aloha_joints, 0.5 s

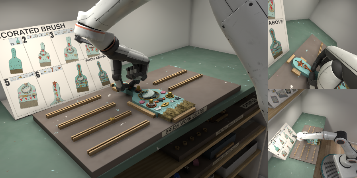R joints 24 33 82 -67 82 80, 588 -393 838, -4 -4 -100, -34 -94 5, 0, tips 25 54 154, 26 80 156, 9 64 89, -14 61 79, -31 59 72. Torso joints 370. Base. Camera 183 320 1205, 44 -80 -41, -89 -46 -4
[0.419, 0.581, 1.433, -1.163, 1.425, 1.390, 0.00, 0.025, 0.054, 0.154, 0.026, 0.080, 0.156, 0.009, 0.064, 0.089, -0.014, 0.061, 0.079, -0.031, 0.059, 0.072, 0.370, 0.000, 0.000, 0.000]

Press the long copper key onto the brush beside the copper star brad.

[0.416, 0.588, 1.426, -1.163, 1.431, 1.387, 0.00, 0.025, 0.064, 0.150, 0.028, 0.069, 0.150, 0.009, 0.064, 0.089, -0.014, 0.062, 0.079, -0.031, 0.059, 0.072, 0.369, 0.000, 0.000, 0.000]
